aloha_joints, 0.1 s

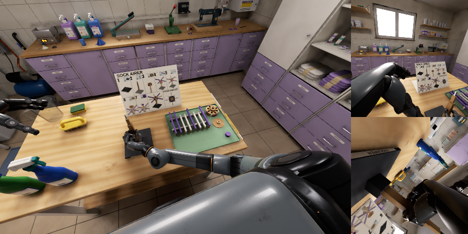R joints 14 23 -58 82 -106 -26 44, 532 69 134, 100 -5 -1, 5 100 -2, 16, tips 17 31 123, 25 64 124, 6 64 124, -14 43 57. L joints -6 72 17 114 107 -52 18, 539 333 378, 7 -69 -72, -99 7 -16, 96, tips 17 13 122, 29 -106 123, 6 -107 125, -18 -107 121. Torso joints 847. Base. Head -20 52. Camera 121 -26 716, 58 -21 -78, -34 -94 0
[-0.109, 1.256, 0.300, 1.984, 1.866, -0.909, 0.317, 1.00, 0.017, 0.013, 0.122, 0.029, -0.106, 0.123, 0.006, -0.107, 0.125, -0.018, -0.107, 0.121, 0.247, 0.394, -1.013, 1.431, -1.851, -0.457, 0.764, 0.17, 0.017, 0.031, 0.123, 0.025, 0.064, 0.124, 0.006, 0.064, 0.124, -0.014, 0.043, 0.057, 0.847, 0.000, 0.000, 0.000, -0.350, 0.900]

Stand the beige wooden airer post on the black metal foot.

[-0.108, 1.256, 0.300, 1.983, 1.867, -0.910, 0.316, 1.00, 0.017, 0.013, 0.122, 0.029, -0.106, 0.124, 0.006, -0.107, 0.125, -0.018, -0.107, 0.121, 0.247, 0.394, -1.015, 1.430, -1.851, -0.458, 0.767, 0.01, 0.020, 0.055, 0.114, 0.024, 0.051, 0.121, 0.006, 0.052, 0.119, -0.013, 0.042, 0.057, 0.847, 0.000, 0.000, 0.000, -0.349, 0.900]
